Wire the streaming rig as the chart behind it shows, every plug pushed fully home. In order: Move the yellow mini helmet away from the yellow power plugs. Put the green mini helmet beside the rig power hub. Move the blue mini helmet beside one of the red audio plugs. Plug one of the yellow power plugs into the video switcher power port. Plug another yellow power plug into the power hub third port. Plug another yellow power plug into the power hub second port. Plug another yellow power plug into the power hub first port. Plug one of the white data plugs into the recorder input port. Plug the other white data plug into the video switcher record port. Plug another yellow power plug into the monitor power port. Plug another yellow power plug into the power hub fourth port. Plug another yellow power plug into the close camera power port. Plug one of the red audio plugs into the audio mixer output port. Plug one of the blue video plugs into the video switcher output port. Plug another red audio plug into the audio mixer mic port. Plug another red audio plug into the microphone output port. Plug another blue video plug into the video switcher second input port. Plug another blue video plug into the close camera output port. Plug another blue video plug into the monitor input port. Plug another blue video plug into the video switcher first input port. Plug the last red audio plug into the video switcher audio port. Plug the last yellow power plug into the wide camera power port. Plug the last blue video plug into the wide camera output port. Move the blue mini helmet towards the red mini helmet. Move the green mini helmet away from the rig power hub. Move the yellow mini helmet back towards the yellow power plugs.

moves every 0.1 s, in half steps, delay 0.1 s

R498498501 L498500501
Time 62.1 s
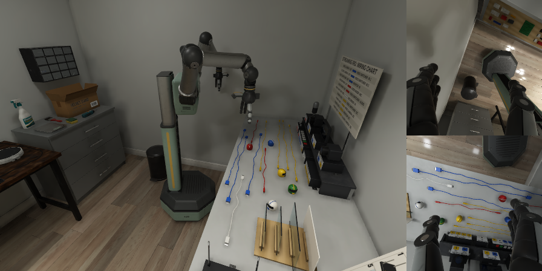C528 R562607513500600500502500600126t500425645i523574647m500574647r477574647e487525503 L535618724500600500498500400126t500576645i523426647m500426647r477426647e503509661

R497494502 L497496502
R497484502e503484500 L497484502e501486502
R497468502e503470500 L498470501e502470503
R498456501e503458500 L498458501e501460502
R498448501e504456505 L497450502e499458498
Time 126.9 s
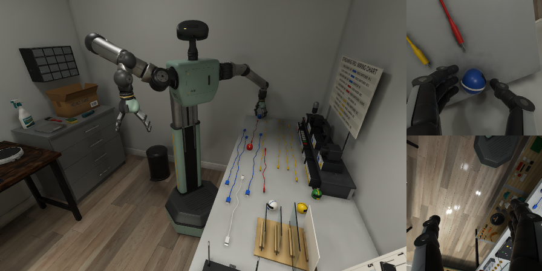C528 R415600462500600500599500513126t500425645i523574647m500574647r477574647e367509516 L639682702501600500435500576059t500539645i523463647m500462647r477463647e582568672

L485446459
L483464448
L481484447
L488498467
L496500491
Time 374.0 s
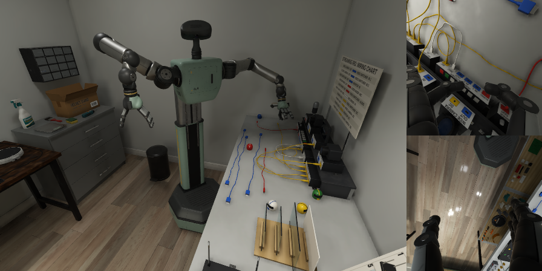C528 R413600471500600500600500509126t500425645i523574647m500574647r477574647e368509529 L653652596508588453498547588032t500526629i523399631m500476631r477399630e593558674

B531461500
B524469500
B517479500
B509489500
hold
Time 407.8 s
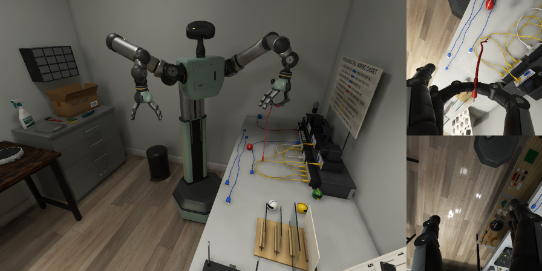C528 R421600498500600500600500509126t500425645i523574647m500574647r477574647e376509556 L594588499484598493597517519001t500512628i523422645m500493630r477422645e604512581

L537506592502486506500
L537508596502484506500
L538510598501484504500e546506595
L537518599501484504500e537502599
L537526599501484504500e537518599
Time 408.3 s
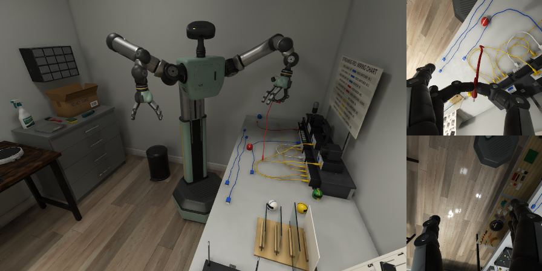C528 R421600499500600500600500509126t500425645i523574647m500574647r477574647e376509556 L604590522481598491592521532001t500512628i523422645m500493630r477422645e620514605

L536536595499484506500
L537544592498484504500
L537548589495484504500
L537550589490484503500
L533552587482484503500
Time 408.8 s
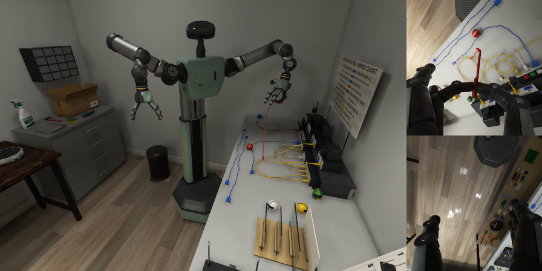C528 R421600499500600500600500509126t500425645i523574647m500574647r477574647e376509556 L614601547479596485585526546001t500512628i523422645m500493630r477422645e630526634

L530552587476484505500
L530552587474486504500
L531552584472486505500
L531554584476486508500e437626614
L532554585479486508500e426586603
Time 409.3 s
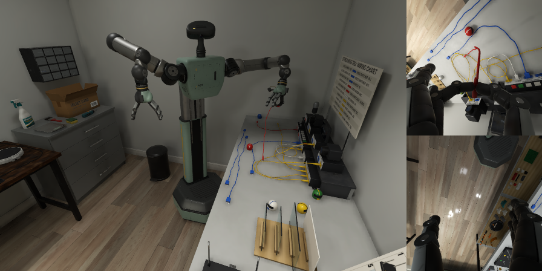C528 R421600499500600500600500509126t500425645i523574647m500574647r477574647e376509556 L624614570479589460577541550001t500512628i523422645m500493630r477422645e626560671

L536552588486484508500e428540589
L539550585491484509500e440510568
L542552583496484508500e454486553
L547552579500484507500e468476538
L549552578505484504500e478488524
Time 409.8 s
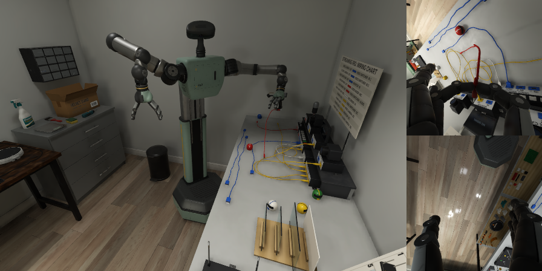C528 R421600499500600500600500509126t500425645i523574647m500574647r477574647e376509555 L634629592478581446565554554001t500512628i523422645m500493630r477422645e608571693

L549550575507484503500e488494514
L551552574510484503500e496496505
L550552573512484503500e502498499
L550550570514484502500e508494494
L550552570514484505500e513494488
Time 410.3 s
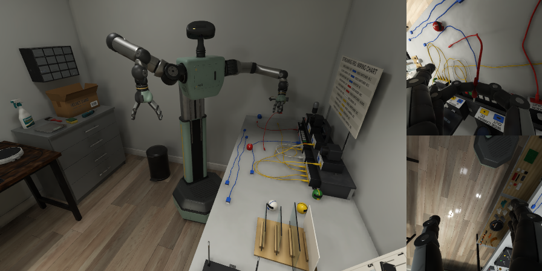C528 R421600499500600500600500509126t500425645i523574647m500574647r477574647e376509555 L649644613482584449554552566001t500512628i523422645m500493630r477422645e605568696

L553552570514484505500
L556552568514484505500
L558552564514484505500
L565554559512484503500
L569554551510486503500
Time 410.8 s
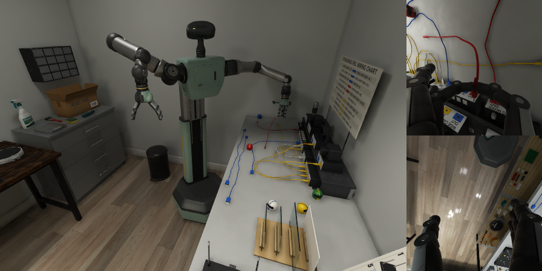C528 R421600499500600500600500509126t500425645i523574647m500574647r477574647e376509555 L665659632484589456540546579001t500512628i523422645m500493630r477422645e612565690

L572556545508486501500
L564556528506490498500
L552558514503494498500
L541556505
L530550498
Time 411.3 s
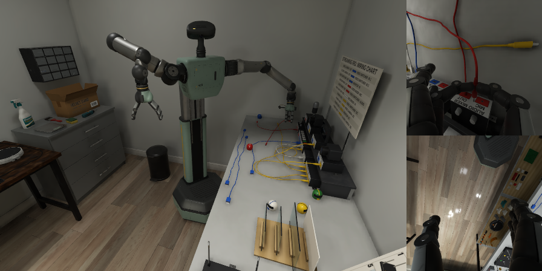C528 R421600499500600500600500509126t500425645i523574647m500574647r477574647e376509555 L683676641486591460531542585001t500512628i523422645m500493630r477422645e626563670

L521544492500500497500
L516534491
L511524495
hold
L500500500
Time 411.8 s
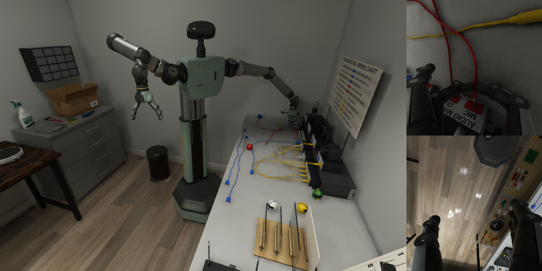C528 R421600499500600500600500509126t500425645i523574647m500574647r477574647e376509555 L688688639485591461530542585001t500512628i523422645m500493630r477422645e629574658

hold
hold
hold
hold
L496498498
hold
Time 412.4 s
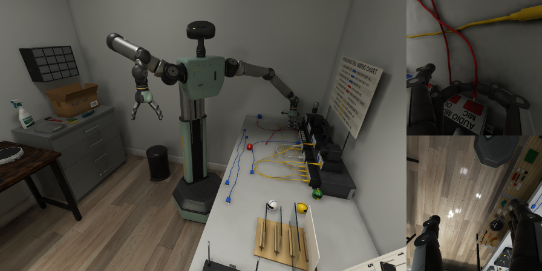C528 R421600499500600500600500509126t500425645i523574647m500574647r477574647e376509555 L689688639486591460530542585001t500512628i523422645m500493630r477422645e629575658

hold
hold
Li500490495r500490494
Li500481489r500478486
Li500479487r500479486
Li500484488r500484488
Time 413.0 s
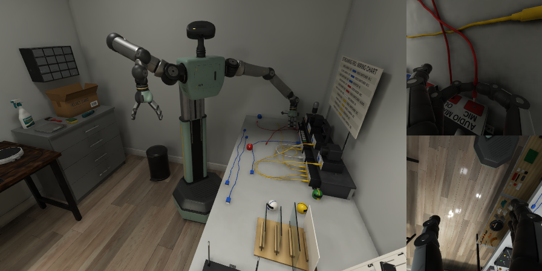C528 R421600499500600500600500509126t500425645i523574647m500574647r477574647e376509555 L688688639486591460530542585001t500512628i523414641m500493630r477413640e629574658

Li500490492r500492493
hold
hold
hold
hold
L508498497
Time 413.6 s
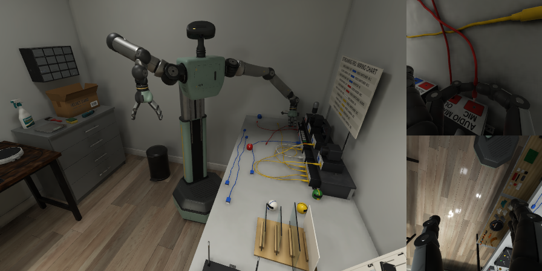C528 R421600499500600500600500509126t500425645i523574647m500574647r477574647e376509555 L688688639486591460530542585001t500512628i523397628m500493630r477397628e629574658

L515500497
L515500497
L510498497
L505498496499500498500
L504496499
